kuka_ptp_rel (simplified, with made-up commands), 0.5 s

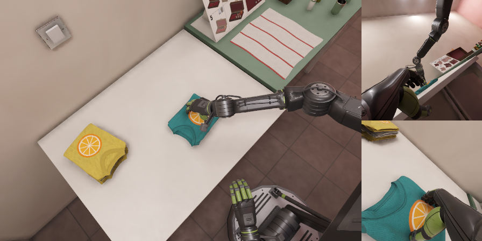R joints 71 3 -89 49 45 -51 55, 653 8 23, 1 1 -100, 99 11 1, 86, tips 15 -3 124, 21 98 125, 4 98 125, -13 97 122, -27 95 107. L joints -21 43 -39 109 39 34 -20, 320 106 13, 71 -50 -50, -42 28 -87, 60, tips 15 -10 124, 21 -84 125, 4 -84 125, -13 -85 121, -28 -87 109. Torso joints 433. Base. Camera 367 337 942, 33 -26 -91, -70 -72 -4

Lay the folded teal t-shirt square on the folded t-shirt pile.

R: PTP_REL {A1 -0.02, A2 4.68, A3 -1.41, A4 9.54, A5 -0.72, A6 -0.62, A7 1.24}
R: SET_index({index_x 0.0, index_y -1.0, index_z 0.4})
L: PTP_REL {A1 0.01, A2 0.01, A3 -0.03, A4 -0.06, A5 -0.03, A6 0.06, A7 0.04}
L: GRIP(60.0)
